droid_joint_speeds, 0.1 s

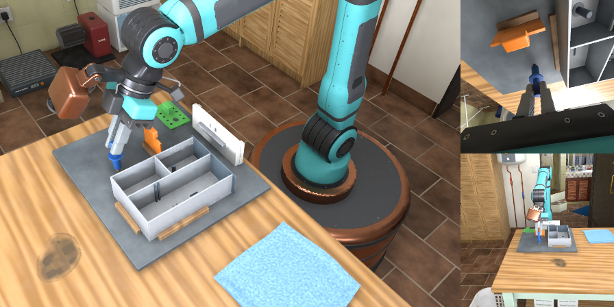R joints -4 1 101 0 52 0, 763 53 81, 43 3 -90, -7 100 0, 12. Camera 920 652 659, -42 -58 -70, -84 53 6

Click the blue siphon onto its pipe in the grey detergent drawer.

[-0.07, -0.10, -0.18, 0.01, 0.29, -0.02, 1.00]
